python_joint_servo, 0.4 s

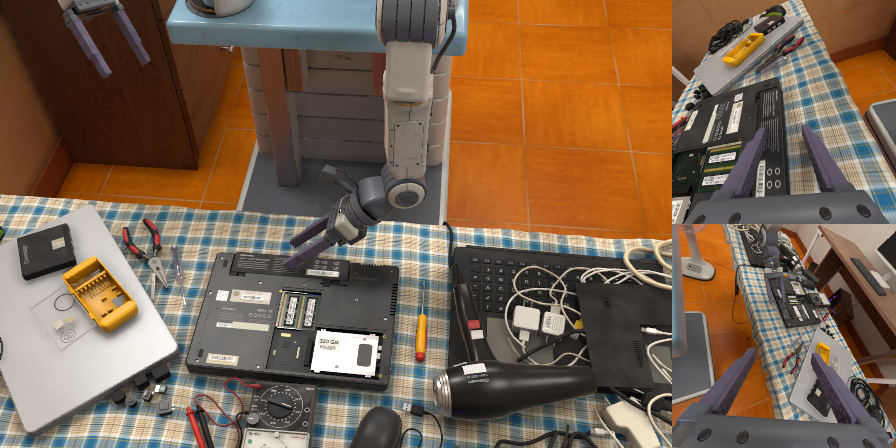R joints 76 15 142 46 63 -6, 472 -312 895, 53 54 -66, 85 -40 35, 80. L joints -1 67 114 103 51 -19, 669 -3 658, 16 -76 -63, -97 0 -25, 51. Torso joints 604. Camera 1409 212 1655, -63 -12 -77, -13 99 -4
right.servo_j([1.324, 0.270, 2.480, 0.806, 1.094, -0.107])
right.gripper.move(0.080)
left.servo_j([-0.011, 1.162, 1.983, 1.792, 0.889, -0.327])
left.gripper.move(0.051)
torso.move(0.604)

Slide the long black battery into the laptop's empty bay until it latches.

right.servo_j([1.324, 0.266, 2.479, 0.805, 1.097, -0.102])
left.servo_j([-0.014, 1.120, 2.008, 1.768, 0.862, -0.280])
torso.move(0.603)
